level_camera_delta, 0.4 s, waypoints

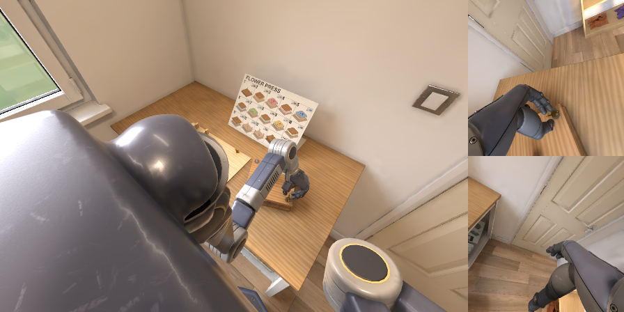R 465 451 -89, 0 100 0, 85 0 53, 96, tips 15 -12 123, 21 106 124, 4 106 125, -13 107 122, -28 104 102. L 216 675 373, -20 98 3, -97 -20 14, 16, tips 15 -31 124, 24 -61 125, 7 -62 125, -10 -41 66, -21 -39 59. Base. Head 58 50. Camera 1586, 0 77 64, 100 0 0

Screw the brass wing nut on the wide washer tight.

R501500500 L497499499501404500501t500499500i500499501m500500500r500500500l500500500 B500500500
